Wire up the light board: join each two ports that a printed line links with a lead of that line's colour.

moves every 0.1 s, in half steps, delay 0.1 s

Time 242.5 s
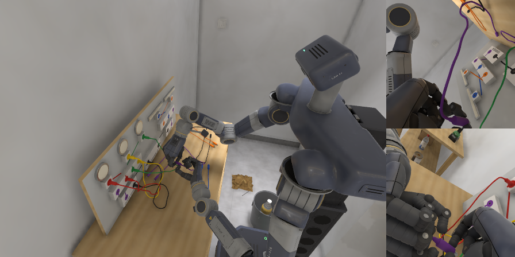C536 R481671419496600503444500417001t518535606i519556607m506545563r490543556l478541551e547666470 L485666417417482553446500416011t518471607i518435608m506456574r490460566l478461560e550669299

L490506507i501505500
L496504505i501505500
L499500503t500499500i501505500
Lt500501500i500505500
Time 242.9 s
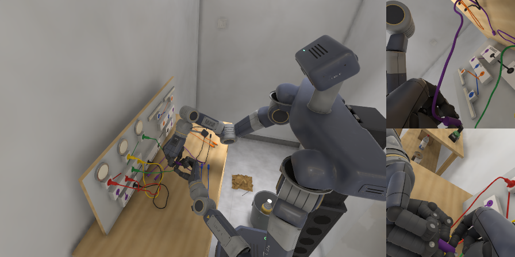C536 R480671419496600503444500417001t518535606i519556607m506545563r490543556l478541551e547666470 L483667419417482552447501415003t517467607i519441608m506456574r490460566l478461560e549671302

Lt500500499i500502499
Lt501494497i501507496m500500498r500499498l501499498
Lt501489495i502511494m500500497r500500497
Lt501488494i502512493m500500497r500500497l501500497
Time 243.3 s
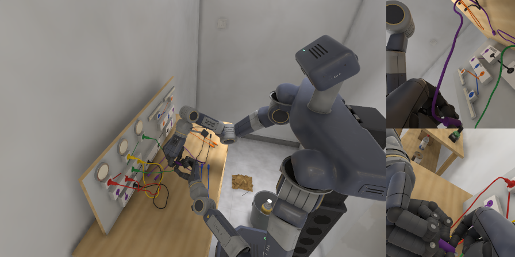C536 R481671419496600503445500417001t518535606i519556607m506545563r490543556l478541551e547666470 L483667419417482552447500415002t518466606i519443608m507456573r490460565l479461559e549671302

Lm500500497r500500497l501500497
Lt501488494m500500497r500500497
Lt501490496i495509495m500500497r500500497l500500498
Lt502492497i494506497m500500497r500500497l500500498
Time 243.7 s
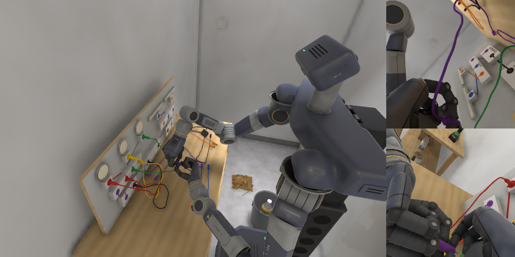C536 R481670419496600503445500417001t517535606i519556607m506545563r490543556l478541551e547666470 L483667418417483552447500415000t516464605i524445608m507456569r490460561l479461555e549671302

L504496499500500500500t502494497i496506496r500500499
Lt501499499i500501497m500500502r500500502l500500502
Rt501505499i502492496 L504498499t500504500i499494498m500500505l500500504
Rt500504499i501493496 L506498498t500507502i499492499m500500506r500499505l500500503
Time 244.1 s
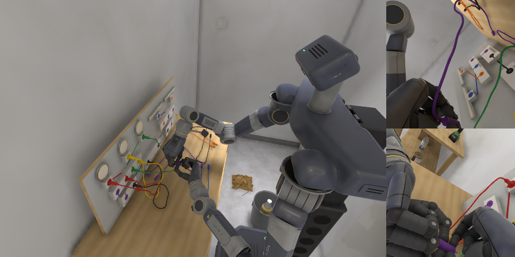C536 R481670419496600503445501417001t517535606i519556607m506545563r490543556l478541551e547666470 L483667418416483552447500415001t518465606i519442608m506456569r490460561l479461555e549671301

R503500501t501504499 Lt500508503i499492500m500500506l500500502
Rt501505498 L504500499t500504500i499496500m500500502r500499503l500500502
L506498498t500501499r500500502
L508494497i500501500
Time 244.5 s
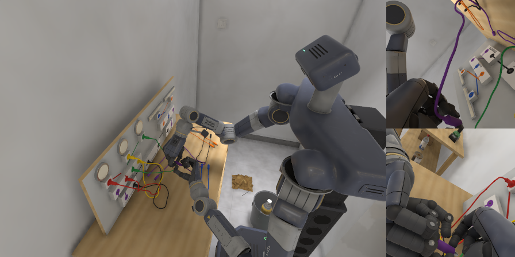C536 R481671419496600503444501417002t517534607i519556607m506545563r490543556l478541551e547666470 L483667418416483552447500415013t518473607i517434608m507456575r490459565l478461559e549671301

L513490494
L516486491t500499500
L516484491
L513488494
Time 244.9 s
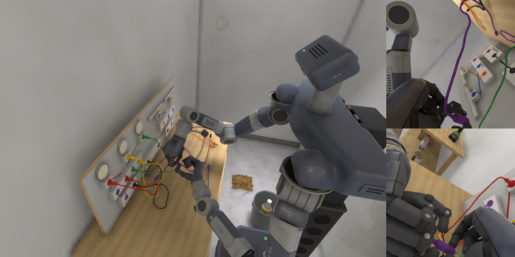C536 R481671419496600503444500417002t517534607i519556607m506545563r490543556l478541551e547666470 L486665417416483552447500415012t518472607i518435608m507456574r490459566l478461559e551670299

L509492496
hold
hold
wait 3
L504498502
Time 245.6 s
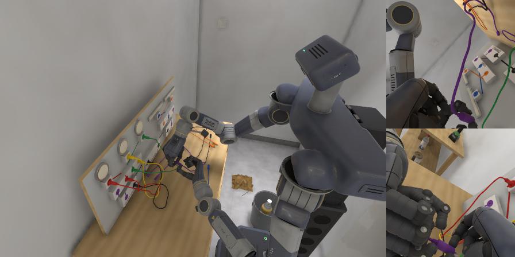C536 R481671419496600503444500417002t517534607i519556607m506545563r490543556l478541551e547666470 L487664416416483552447500415011t518472607i518435608m507456574r490459566l478461559e551669298

hold
hold
hold
L497504502501498504500
L492510506503498508500
